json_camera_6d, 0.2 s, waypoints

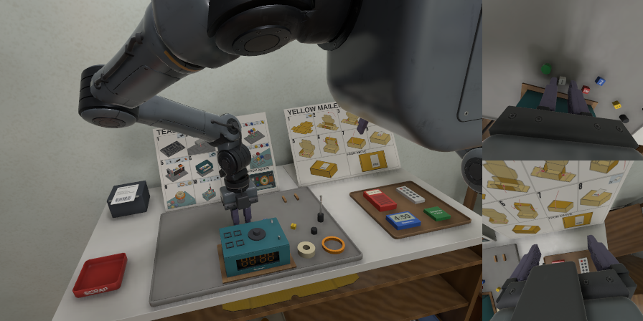R 453 -114 950, 1 65 76, 98 -17 13, 94. L 3 183 818, 10 90 42, 95 -21 23, 24. Base. Camera 557, -10 -90 -42
{"right": {"position": [0.453, -0.114, 0.950], "rotation": [-0.208, -0.743, 0.636, 0.978, -0.165, 0.126], "gripper": 0.094}, "left": {"position": [0.003, 0.183, 0.818], "rotation": [-0.292, -0.377, 0.879, 0.951, -0.209, 0.226], "gripper": 0.024}, "base": [0.000, 0.000, 0.000]}

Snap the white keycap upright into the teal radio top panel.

{"right": {"position": [0.453, -0.114, 0.950], "rotation": [-0.208, -0.743, 0.636, 0.978, -0.165, 0.126], "gripper": 0.094}, "left": {"position": [0.002, 0.191, 0.822], "rotation": [-0.300, -0.374, 0.877, 0.949, -0.213, 0.234], "gripper": 0.024}, "base": [0.000, 0.000, 0.000]}
